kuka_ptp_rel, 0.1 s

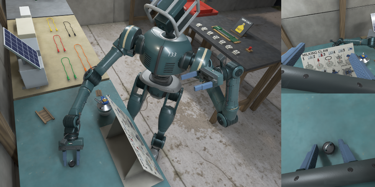R joints 54 21 -47 49 -120 48 -20, 703 -193 20, 56 32 -77, 51 -86 1, 49. L joints 42 43 21 140 -86 87 -5, 351 198 466, 64 -74 -21, -76 -56 -33, 110. Torso joints 401. Base. Camera 1027 196 983, -69 -21 -70, -39 91 12

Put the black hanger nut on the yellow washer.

R: PTP_REL {A1 -0.01, A2 -0.03, A3 0.01, A4 -0.08, A5 0.04, A6 -0.06, A7 -0.09}
R: GRIP(21.2)
